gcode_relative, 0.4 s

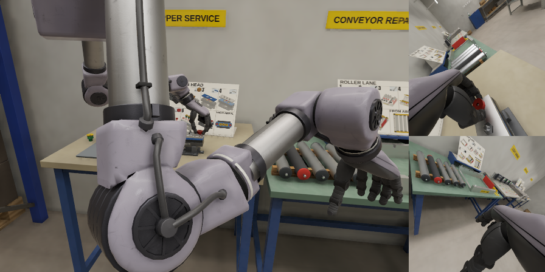R 400 -340 167, 0 0 -100, 100 0 0, 96, tips 15 -12 123, 26 105 124, 5 106 125, -16 106 122, -40 102 103. L 434 347 104, 1 1 -100, -81 58 0, 19, tips 15 -29 124, 22 -63 126, 5 -62 125, -12 -42 56, -28 -40 51. Base. Camera -66 -555 444, 47 82 -33, 87 -49 2

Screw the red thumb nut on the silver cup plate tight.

T2 G91 G1 X-1.1 Y0.1 Z-0.3 A0.0 B0.3 C-47.0 S4.2
T2 M100 (thumb) -0.6 4.8 2.0
T2 M100 (index) 0.0 -3.0 1.1
T2 M100 (middle) 0.0 -1.2 0.6
